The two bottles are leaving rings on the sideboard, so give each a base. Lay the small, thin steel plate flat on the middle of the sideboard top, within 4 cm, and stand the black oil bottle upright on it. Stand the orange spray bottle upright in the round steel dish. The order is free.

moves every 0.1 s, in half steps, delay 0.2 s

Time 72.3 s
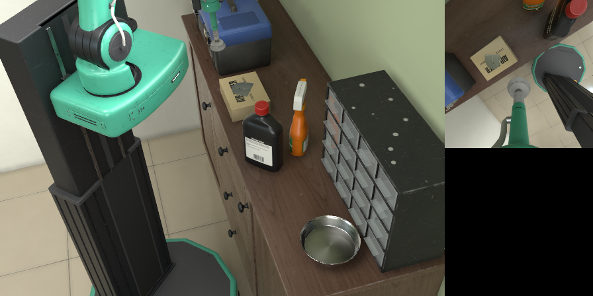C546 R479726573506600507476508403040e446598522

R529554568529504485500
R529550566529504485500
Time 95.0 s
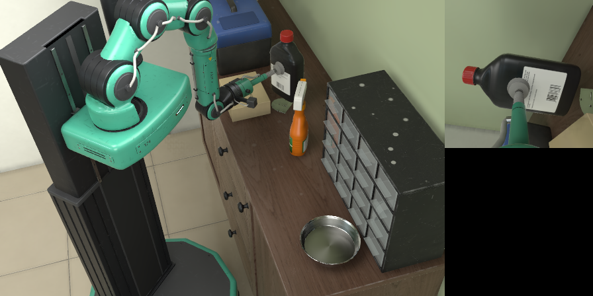C546 R524760588581501559515596478000e465681543

R495532503504508501500
R502516501
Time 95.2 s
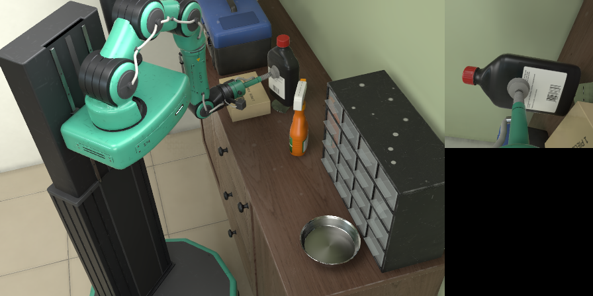C546 R521765589587500550513596476000e459686548

hold
R502496501502502499500
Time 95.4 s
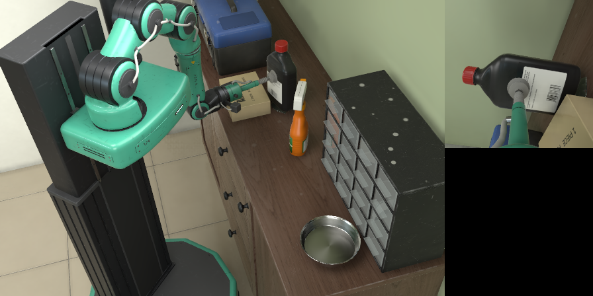C546 R520769590588501547512596476000e456690550

hold
R501498502
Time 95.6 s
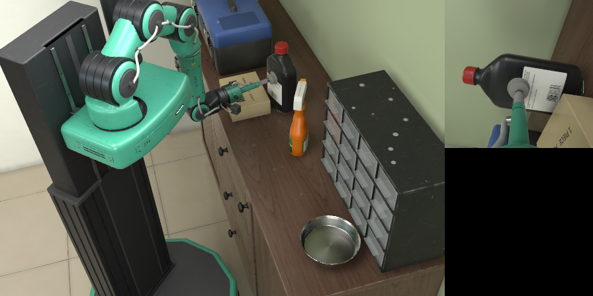C546 R520769590588500547512596476000e456691550

hold
hold
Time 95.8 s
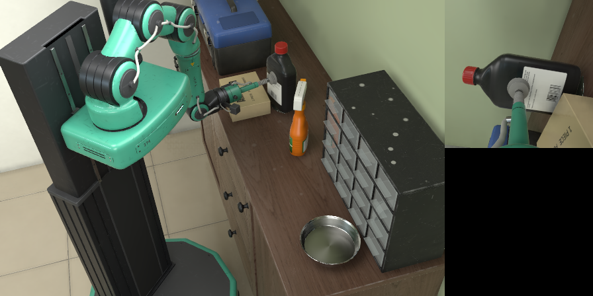C546 R520770590589500546512596476000e456691550

R506498500
R507498498
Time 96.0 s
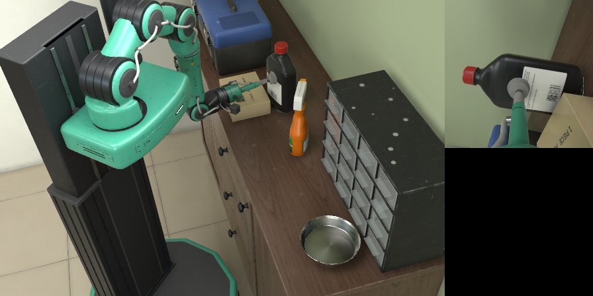C546 R520770590589500546512596476000e456691550

R506498500
R504498501504500499500
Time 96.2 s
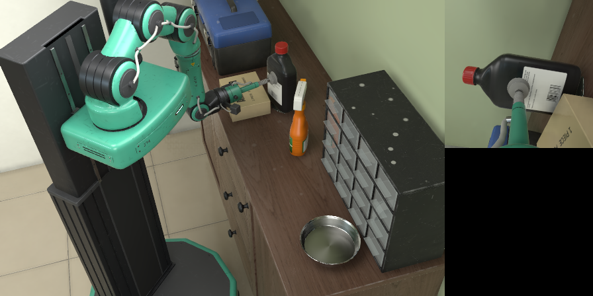C546 R520770590589500546512596476000e456691550

hold
hold
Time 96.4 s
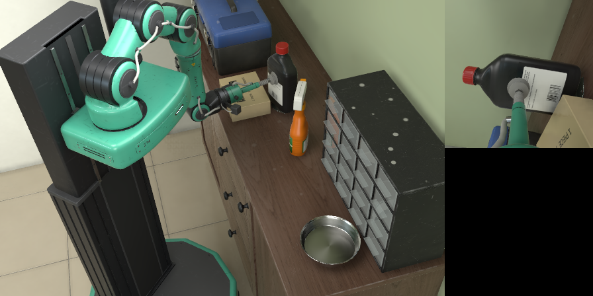C546 R521770589589500546512596477000e456691550

R502498501
R502502501
R502506501
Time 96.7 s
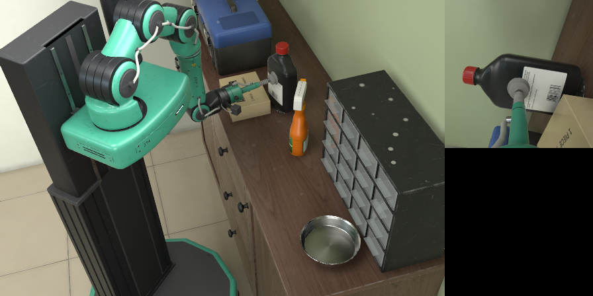C546 R520770590589500546512597477000e456692550

R502508501
R502508501
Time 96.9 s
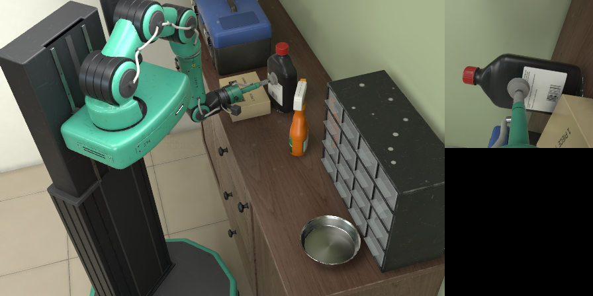C546 R520770590589500546512597477000e456692550

R504506501
R504506501
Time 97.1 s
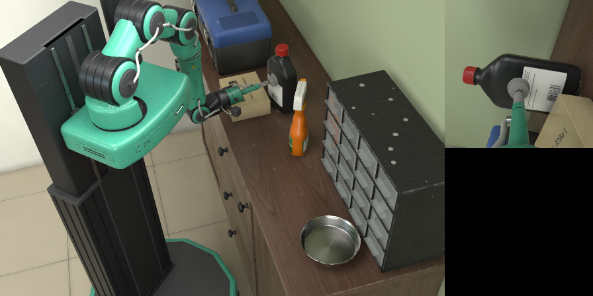C546 R520772589589500546512597477000e456693550

R502506501
R502510499
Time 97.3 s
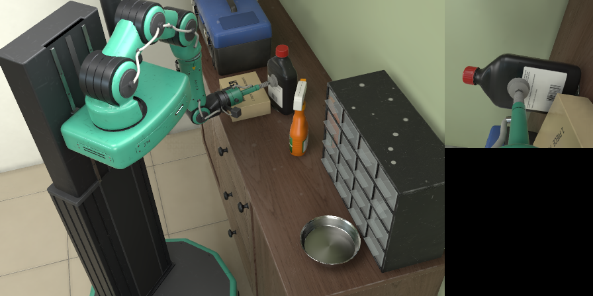C546 R521772590589499546512597478000e456694550

R502498501
hold
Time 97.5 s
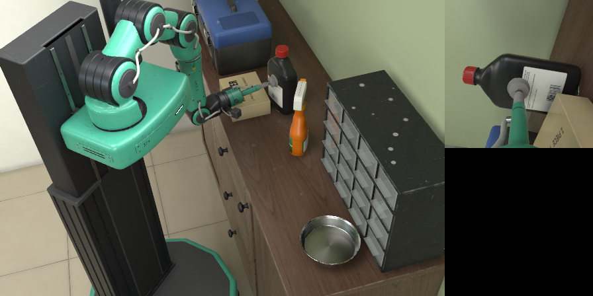C546 R520772590589499546513597478000e456695550

hold
hold
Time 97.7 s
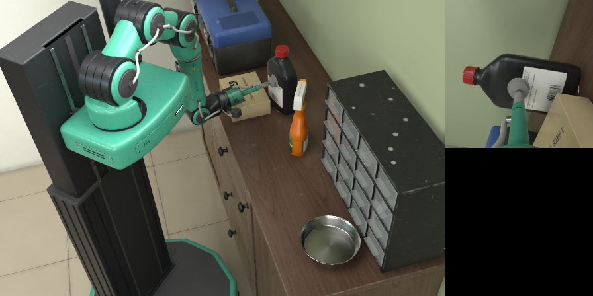C546 R520772590589499546512597478000e456695550

hold
hold
R504502501498500501530
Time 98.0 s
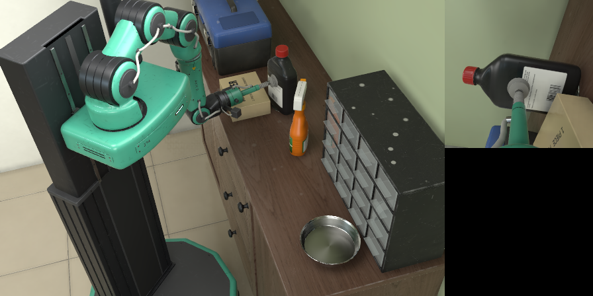C546 R520772590589499546513597478000e456695550

hold
R502502499
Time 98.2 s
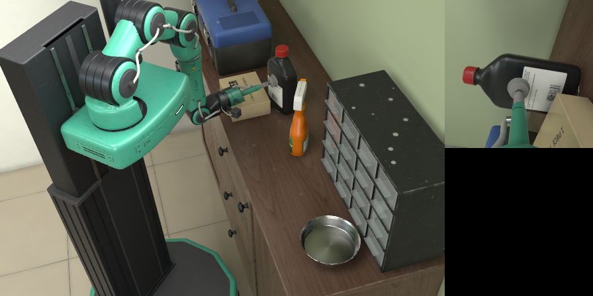C546 R520772590589499546513597478000e456695550

hold
hold
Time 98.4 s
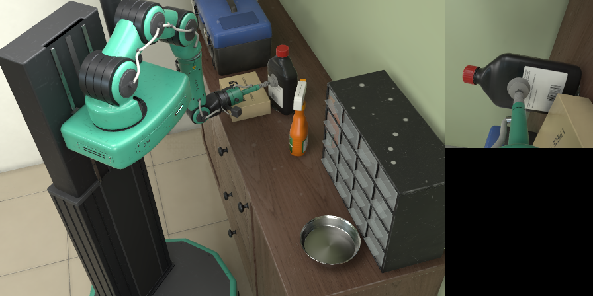C546 R521772590589500546512597477040e456694550

hold
R493496490500502500500
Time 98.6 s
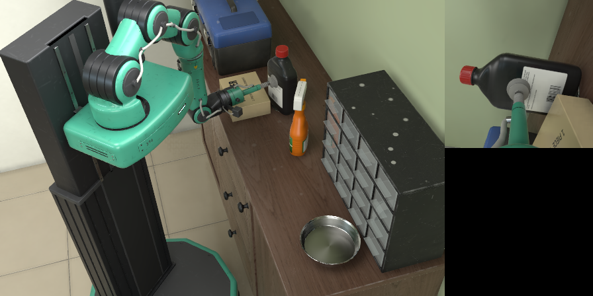C546 R521773590589500546512596477040e456694550

R485498479499506502500
R485498471497512503500
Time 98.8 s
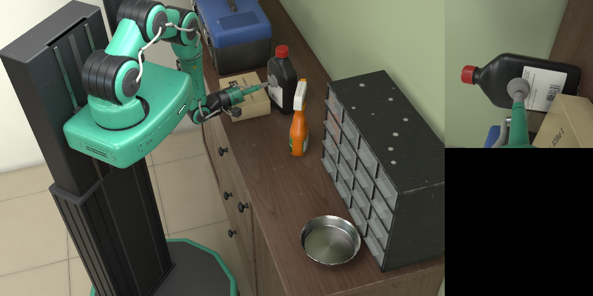C546 R521772590589500546512597477040e456694550

R499498468495520505500
R509498461494528507500
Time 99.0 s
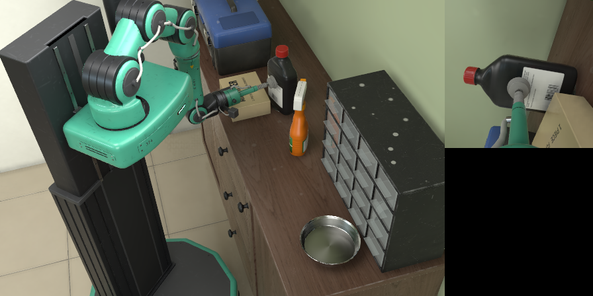C546 R519772587590501543510596476040e454693550

R514500452492532506500
R514506442488532507500
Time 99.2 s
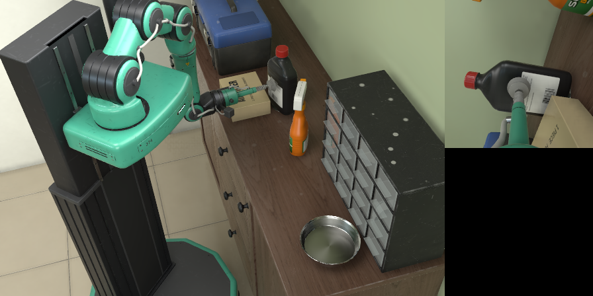C546 R519772584594504535506596473040e452691552

R512508435486532506500
R507508429486532504500
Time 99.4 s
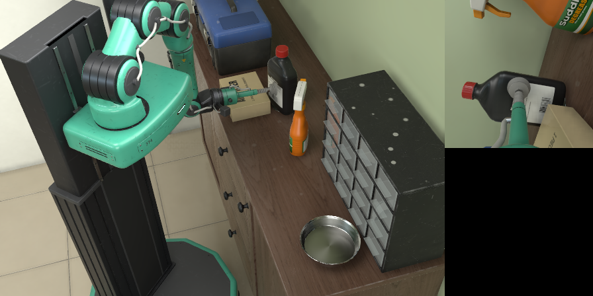C546 R520773578597507523500595469040e451689553

R504510426486532504500
R502510428488532507500
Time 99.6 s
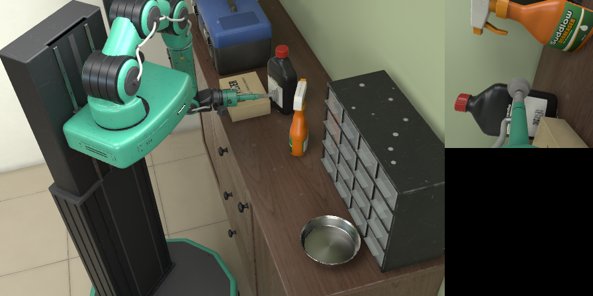C546 R521774571599511511494593464040e450688553

R498508433488534505500
R497508439488532505500
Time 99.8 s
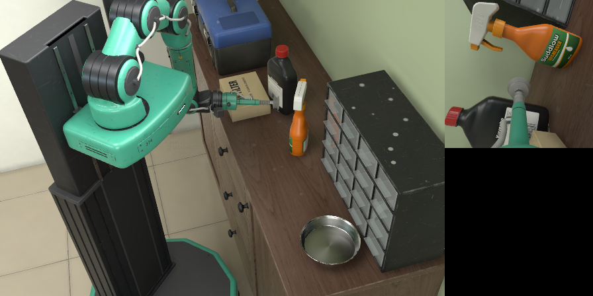C546 R521775563599513499488591460040e450688554

R496508449490526506500
R497504458491520504500
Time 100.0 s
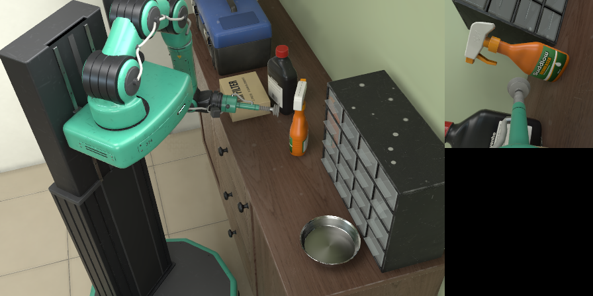C546 R521776556598514486481589458040e450687554

R499502468493516502500
R499500481497510503500
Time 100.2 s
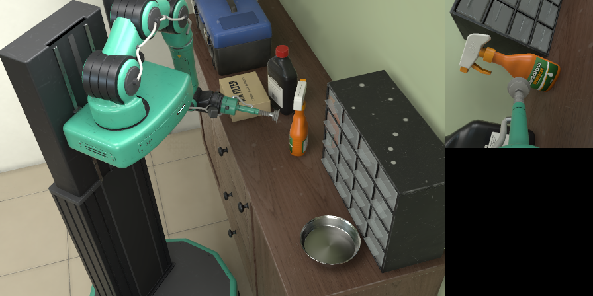C546 R520777551596516477475587457040e450688554

R500500492499504502500
hold
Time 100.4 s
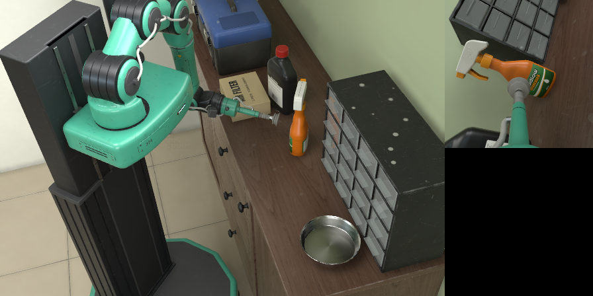C546 R520777548594516471472585456040e450688554

hold
hold
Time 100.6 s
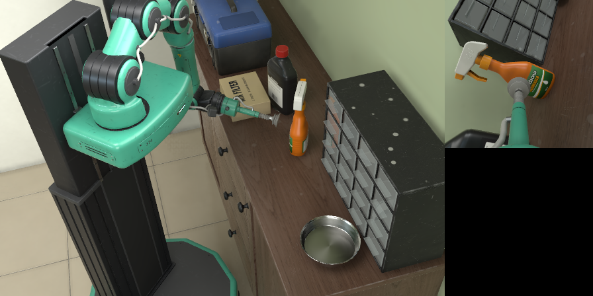C546 R520777548594517470471585456040e451688554

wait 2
R497498495
hold
R499498496
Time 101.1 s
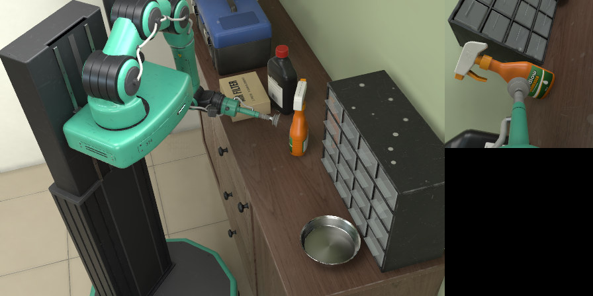C546 R520777548594517470471585456040e451688554

hold
hold
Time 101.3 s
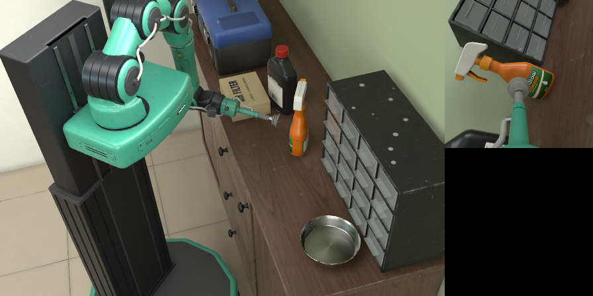C546 R520777547594517470471585457040e450688555

R510500494
R517500490501498498500
R522502488499496498500
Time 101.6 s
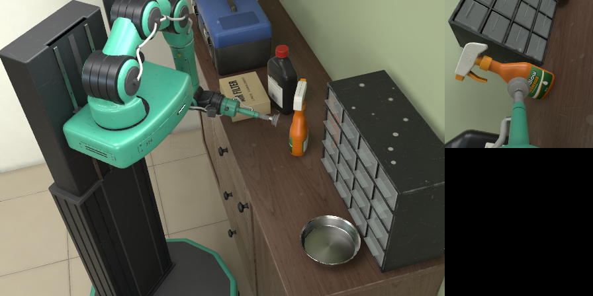C546 R520777547594517470471585456040e451688554

R525502486498496499460
R526502489500498500500
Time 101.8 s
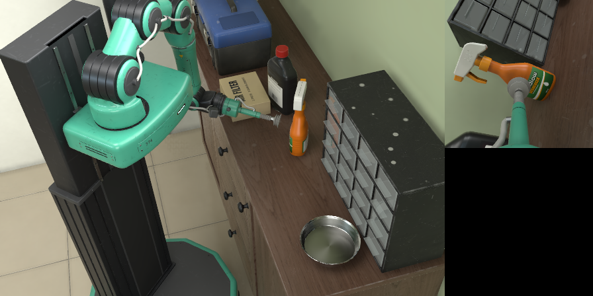C546 R522777546594516471472586456040e452688554

R524502490
R519502493
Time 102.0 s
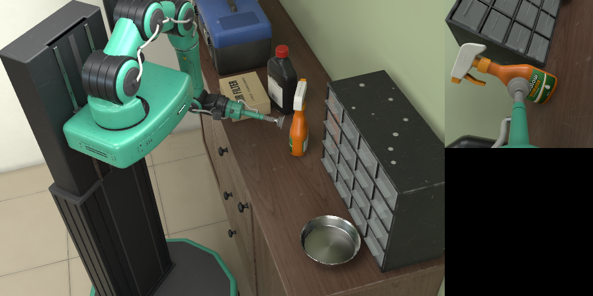C546 R524778545595515472473585455040e454689553

R514502494
R512500495
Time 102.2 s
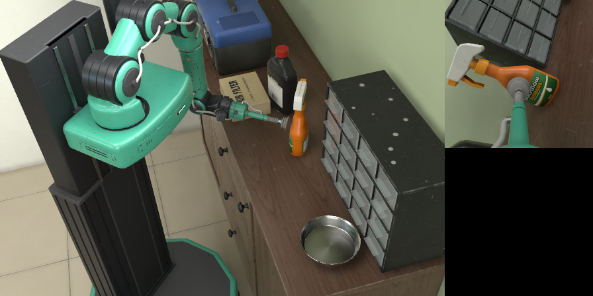C546 R527778544595515472473585455040e457689552

R507500496
hold
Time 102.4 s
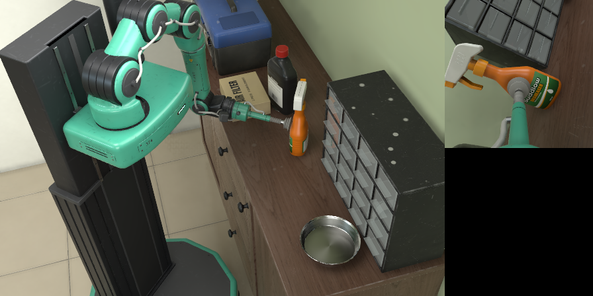C546 R529778544595515472473585455000e458689551

hold
R509500496
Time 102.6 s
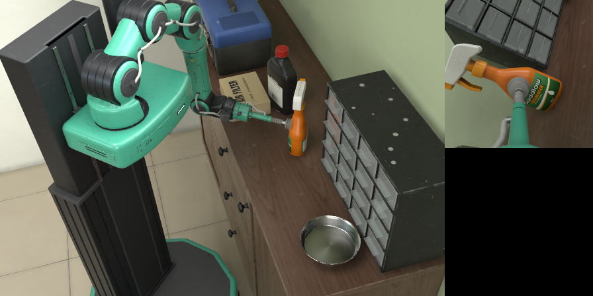C546 R529778544595515472473585455000e459690550

hold
hold
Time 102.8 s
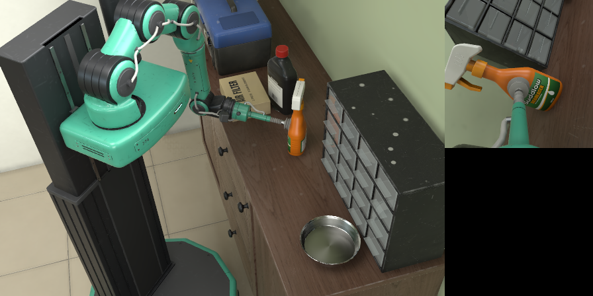C546 R529778544595515472473585455000e459690550

hold
R498480491
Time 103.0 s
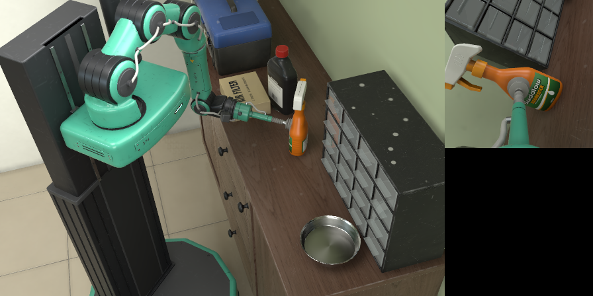C546 R530778544595515472473585455000e460690550

R497462481500504500500
R493456459502512499500
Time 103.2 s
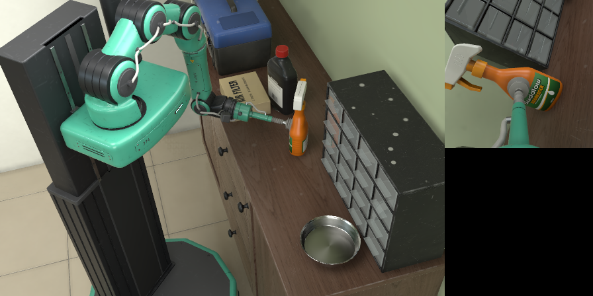C546 R530778544595515472473585455000e460690550

R486462432501520498500
R483474412501524498500
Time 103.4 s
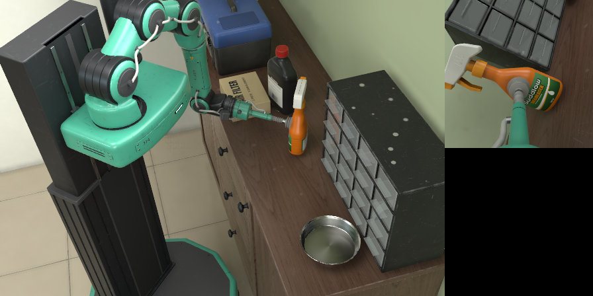C546 R529775542595516472472585456000e460686550

R487484401501528498500
R496486395501528498500
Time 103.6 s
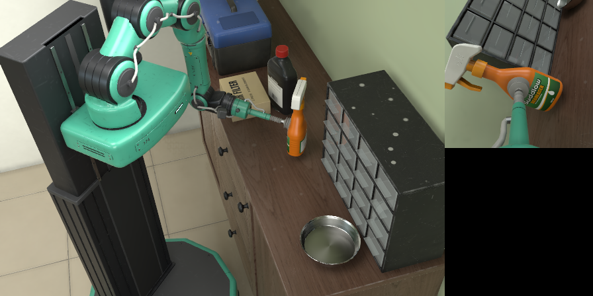C546 R527771535592516465469585458000e460681549

R509482394500526500500
R517478395500524500500
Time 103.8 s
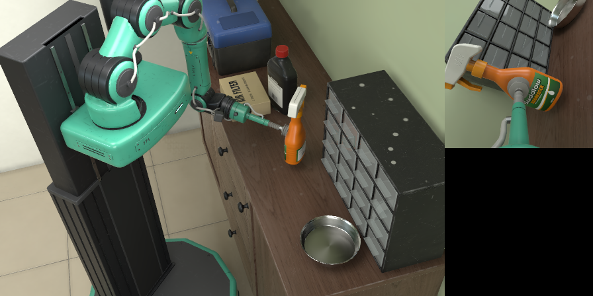C546 R526769524588516455465586462000e462679547

R524478394501522498500
R527478397499516498500
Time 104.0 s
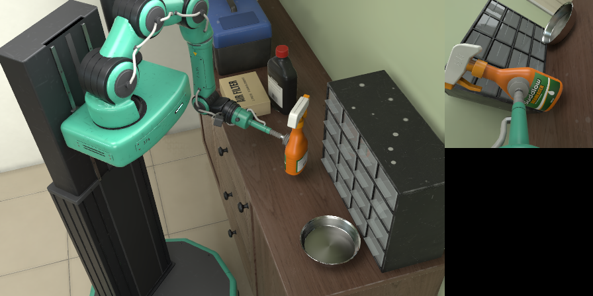C546 R526767513583516447461585466000e467677543

R528476400499512498500
R529478398
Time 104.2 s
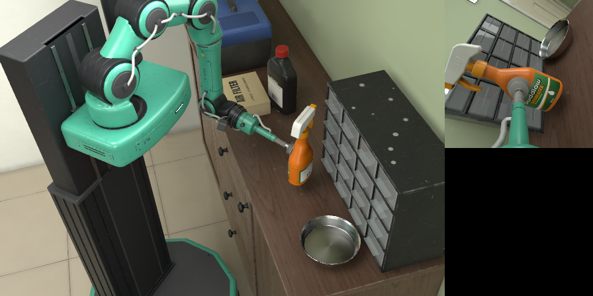C546 R529765501578517440458586469000e473675537

R529480398500496500500
R527484397500484500500
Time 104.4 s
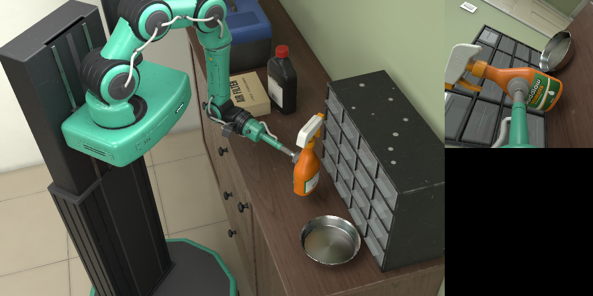C546 R532763490576516437457586471000e478673529

R526488401501476498500
R521496410501470498500
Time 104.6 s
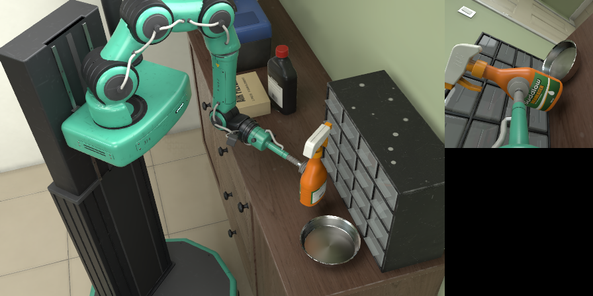C546 R535761479576516438457585470000e483671519

R517500426500468500500
R515508440500470500500
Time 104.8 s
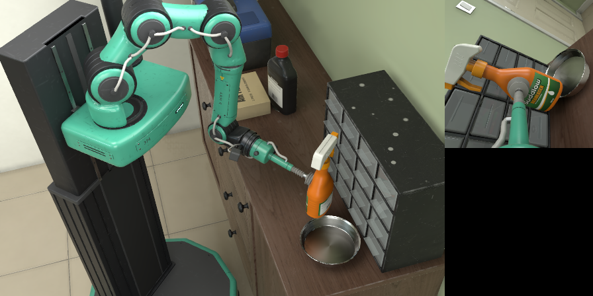C546 R537760468582516445461586467000e487670505

R514514450501474498500
R510524465501482498500
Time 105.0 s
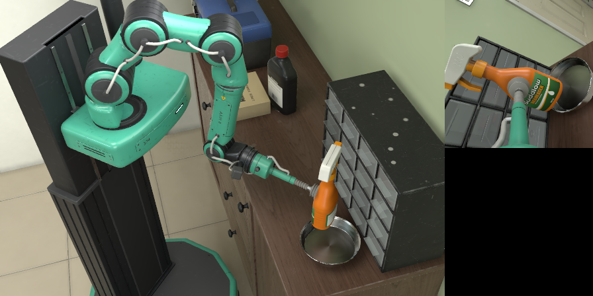C546 R539760459588517456465586462000e488670488

R507526481501490498500
R504518493500496500500
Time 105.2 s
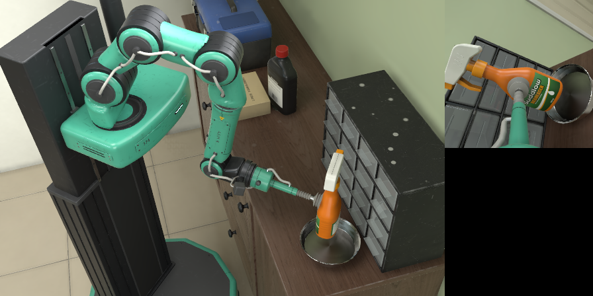C546 R540761453592517465469586459000e487672474

hold
hold
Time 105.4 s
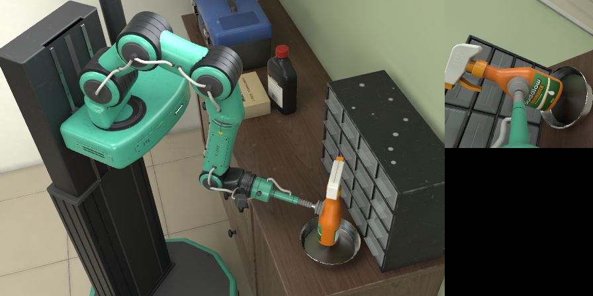C546 R541765451594516469471586458000e486675469

hold
R502500499
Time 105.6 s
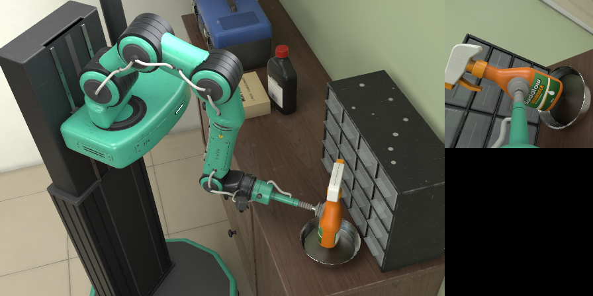C546 R541765451594517469471586458000e486676468

hold
R502502499
R502504499
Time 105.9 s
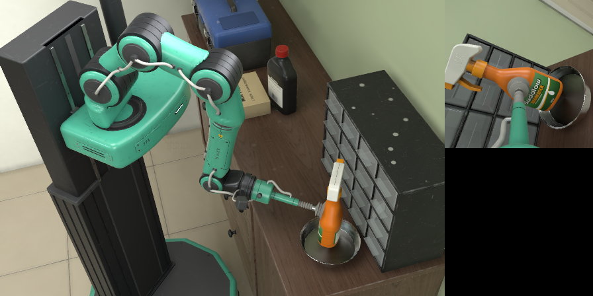C546 R541765451594517469471586458000e486676468

R503508497
R503510497
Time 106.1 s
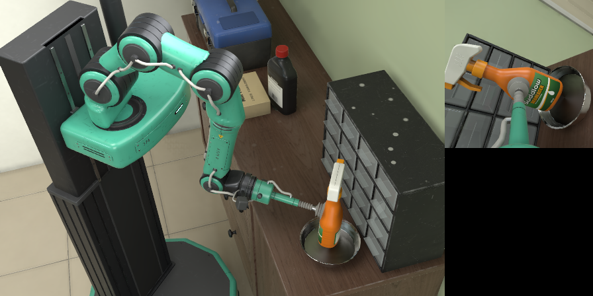C546 R541766451594517469471586458000e486676468

R501510496
R503508497
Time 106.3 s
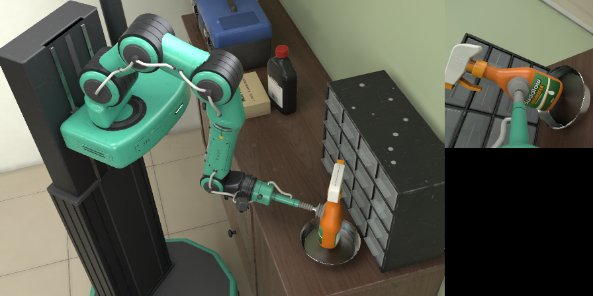C546 R541767451594517469471586458000e487677468

R502508499
R502508499
